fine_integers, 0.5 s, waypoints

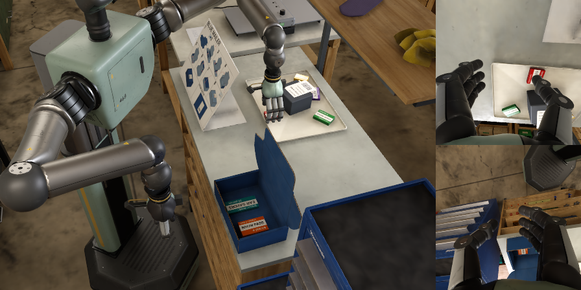R 398 -294 181, 0 1 -100, -58 82 1, 37, tips 0 -28 145, 23 26 146, 0 26 147, -23 27 147. L 480 358 133, 2 -4 -100, -63 78 -4, 86, tips 0 53 145, 23 -52 146, 0 -51 147, -23 -51 147. Base. Camera 831 -856 1225, -30 63 -72, 91 42 -1
39796,-29361,18066,9480,-29937,-126,3678,0,-2802,14508,2303,2642,14643,0,2646,14662,-2303,2710,14677,47996,35768,13332,-10432,29622,-738,8610,0,5286,14508,2303,-5172,14645,0,-5094,14704,-2303,-5126,14690,0,0,0

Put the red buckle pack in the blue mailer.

39727,-29276,18118,9412,-29964,-84,3666,0,-2817,14502,2303,2750,14690,0,2664,14668,-2303,2747,14722,47374,46940,10664,-10083,29671,-633,8676,0,5264,14538,2303,-5181,14637,0,-5131,14702,-2303,-5150,14672,12,5,-4
